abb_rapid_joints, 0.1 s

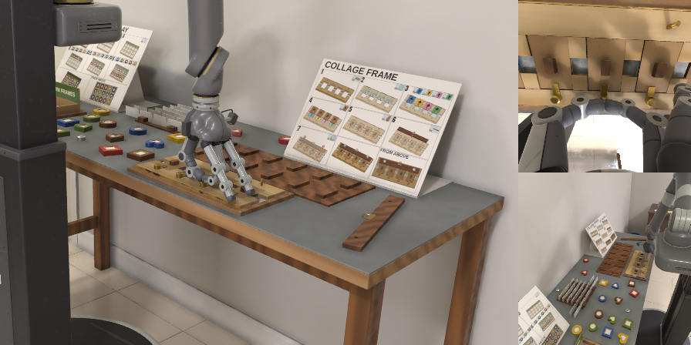R joints 93 59 22 130 75 -23 -46, 178 -322 29, 0 -1 -100, -13 -99 1, 0, tips 0 -12 155, 30 118 163, 0 9 157, -30 117 163. Torso joints 923. Base. Camera -941 -1239 539, 78 54 -32, 58 -81 6
MoveAbsJ [93.4,58.6,22.1,130.5,74.8,-23.1,-46.3], vmax, fine, tool0;
g_MoveTo 0.0;
Set_thumb [0.0,-12.3,155.1];
Set_index [30.3,117.5,163.0];
Set_middle [0.0,8.9,157.3];
Set_ring [-30.3,117.3,163.1];
Set_torso [923.3];
Set_base [0.0,0.0,0.0];

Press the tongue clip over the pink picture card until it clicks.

MoveAbsJ [93.6,61.4,22.0,128.8,73.3,-24.3,-45.0], vmax, fine, tool0;
Set_thumb [0.0,-7.2,155.8];
Set_index [30.3,110.2,168.4];
Set_middle [0.0,-0.7,155.9];
Set_ring [-30.3,109.3,169.1];
Set_torso [922.0];
